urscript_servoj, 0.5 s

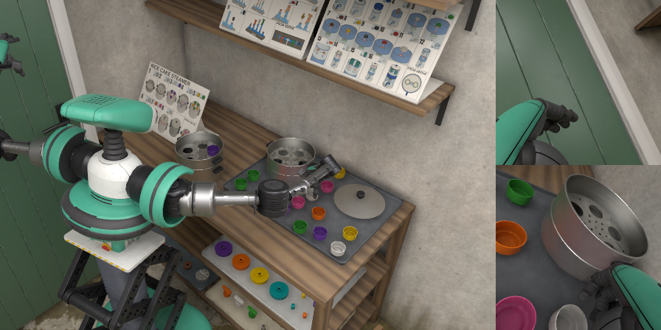R joints 100 65 -105 59 131 -57 -64, 581 -463 863, -1 -1 -100, 73 69 -1, 41, tips 15 8 125, 15 85 125, 6 44 74, -10 40 66, -21 39 59. L joints 126 108 -16 124 82 -107 36, 149 471 1383, 72 30 -62, -44 -49 -75, 96, tips 15 12 123, 21 -106 124, 4 -106 125, -13 -107 122, -28 -104 102. Torso joints 216. Base. Camera -699 -896 2052, 68 38 -63, 49 -87 0
servoj([1.7440, 1.1428, -1.8410, 1.0324, 2.2853, -1.0020, -1.1092]) # right
rq_move(145) # right
set_thumb([0.015, 0.008, 0.125]) # right
set_index([0.015, 0.085, 0.125]) # right
set_middle([0.006, 0.044, 0.074]) # right
set_ring([-0.010, 0.040, 0.066]) # right
set_little([-0.021, 0.039, 0.059]) # right
servoj([2.2070, 1.8885, -0.2847, 2.1704, 1.4267, -1.8716, 0.6319]) # left
rq_move(0) # left
set_thumb([0.015, 0.012, 0.123]) # left
set_index([0.021, -0.106, 0.124]) # left
set_middle([0.004, -0.106, 0.125]) # left
set_ring([-0.013, -0.107, 0.122]) # left
set_little([-0.028, -0.104, 0.102]) # left
set_torso([0.216])
set_base([0.000, 0.000, 0.0000])

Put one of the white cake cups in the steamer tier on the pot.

servoj([1.7254, 1.0900, -1.8306, 0.9539, 2.2975, -1.0226, -1.1270]) # right
set_middle([0.006, 0.044, 0.073]) # right
set_little([-0.021, 0.039, 0.060]) # right
servoj([2.2082, 1.8897, -0.2886, 2.1710, 1.4262, -1.8693, 0.6320]) # left
